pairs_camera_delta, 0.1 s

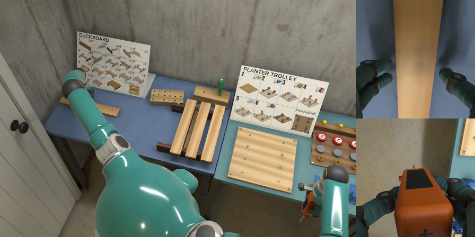R 488 318 1248, -1 59 81, 20 -79 58, 35, tips 0 -23 143, 12 29 147, -12 29 147. L -486 -78 1858, 1 58 81, 30 -78 55, 62, tips 0 40 146, 12 -38 147, -12 -39 146. Base. Camera 1483, -1 -59 -81

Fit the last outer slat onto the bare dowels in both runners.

R: position x=+0 y=+0 z=+0 rotation rx=-0.1 ry=+0.0 rz=+0.1 grip=-15 thumb thumb_x=+0 thumb_y=+36 thumb_z=-20 index index_x=+0 index_y=-31 index_z=-11 middle middle_x=+0 middle_y=-32 middle_z=-12 | L: position x=+0 y=+7 z=+9 rotation rx=-0.1 ry=+0.0 rz=+0.1 grip=-21 thumb thumb_x=+0 thumb_y=-10 thumb_z=+0 index index_x=+0 index_y=+9 index_z=+0 middle middle_x=+0 middle_y=+10 middle_z=+0 | base forward=+0 left=+0 turn_left=+0.0
